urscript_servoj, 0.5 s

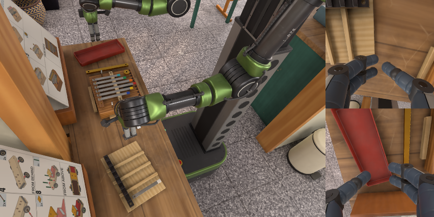R joints 7 10 90 -40 -94 -103, 527 -344 147, -1 0 -100, -1 100 0, 28, tips 0 -23 145, 12 22 147, -12 22 147. L joints 2 7 85 40 -89 95, 517 164 91, 0 1 -100, 11 -99 -1, 5, tips 0 12 145, 12 -11 147, -12 -10 147. Torso joints 814. Base. Camera 618 556 808, -30 -51 -81, -92 36 12
servoj([0.1168, 0.1804, 1.5777, -0.6955, -1.6366, -1.7917]) # right
rq_move(198) # right
set_thumb([0.000, -0.023, 0.145]) # right
set_index([0.012, 0.022, 0.147]) # right
set_middle([-0.012, 0.022, 0.147]) # right
servoj([0.0290, 0.1249, 1.4883, 0.6902, -1.5532, 1.6585]) # left
rq_move(245) # left
set_thumb([0.000, 0.012, 0.145]) # left
set_index([0.012, -0.011, 0.147]) # left
set_middle([-0.012, -0.010, 0.147]) # left
set_torso([0.814])
set_base([0.000, 0.000, 0.0000])

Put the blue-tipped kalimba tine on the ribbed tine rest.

rq_move(197) # right
set_middle([-0.012, 0.023, 0.146]) # right
servoj([-0.2717, 0.1888, 1.4704, 0.6684, -1.4405, 1.8675]) # left
rq_move(244) # left
set_thumb([0.000, 0.012, 0.146]) # left
set_index([0.012, -0.010, 0.147]) # left
set_base([0.000, 0.000, 0.0001])
